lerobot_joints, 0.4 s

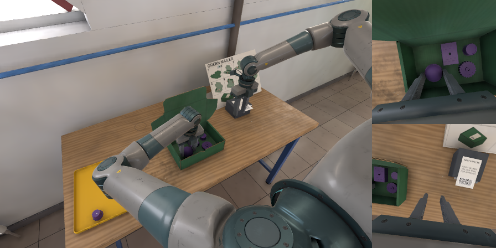R joints 105 40 -124 105 -85 64 -118, 592 -243 145, 0 0 -100, -1 -100 0, 40. L joints 62 27 -81 104 58 -90 74, 574 84 39, 12 0 -99, -1 -100 0, 59. Torso joints 768. Base. Camera 91 336 762, 64 -33 -70, -48 -88 -3
{"right_j1.pos": 104.6, "right_j2.pos": 39.5, "right_j3.pos": -123.8, "right_j4.pos": 105.0, "right_j5.pos": -85.1, "right_j6.pos": 63.8, "right_j7.pos": -118.2, "right_grip.pos": 32, "left_j1.pos": 62.0, "left_j2.pos": 26.7, "left_j3.pos": -81.1, "left_j4.pos": 104.2, "left_j5.pos": 58.0, "left_j6.pos": -90.0, "left_j7.pos": 74.3, "left_grip.pos": 46, "t1.pos": 767.7, "forward.pos": 0.0, "left.pos": 0.0, "turn_left.pos": 0.0}

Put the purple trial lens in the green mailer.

{"right_j1.pos": 104.6, "right_j2.pos": 39.5, "right_j3.pos": -123.8, "right_j4.pos": 105.0, "right_j5.pos": -85.1, "right_j6.pos": 63.8, "right_j7.pos": -118.2, "right_grip.pos": 32, "left_j1.pos": 60.5, "left_j2.pos": 26.5, "left_j3.pos": -81.9, "left_j4.pos": 102.8, "left_j5.pos": 56.3, "left_j6.pos": -88.1, "left_j7.pos": 73.7, "left_grip.pos": 38, "t1.pos": 767.8, "forward.pos": 0.0, "left.pos": -0.1, "turn_left.pos": 0.0}
